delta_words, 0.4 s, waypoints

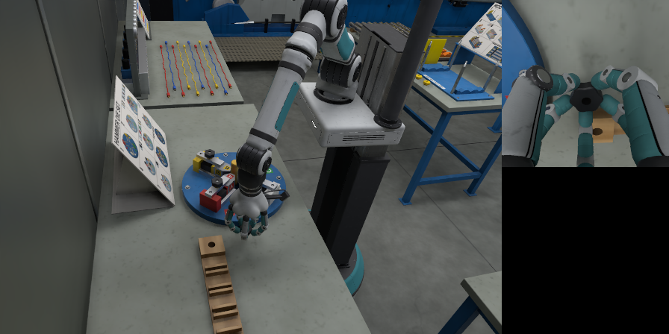R 47 778 696, 0 100 0, -69 0 -73, 32, tips 0 -23 146, 23 -7 146, 15 20 146, -14 20 146, -22 -7 146. Base. Camera 835, 5 62 78, 100 -8 0

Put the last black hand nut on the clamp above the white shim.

R right 15 up 29 away 50 ccw 46 close 15t500512494i483505491m489486491r511485491l516505492
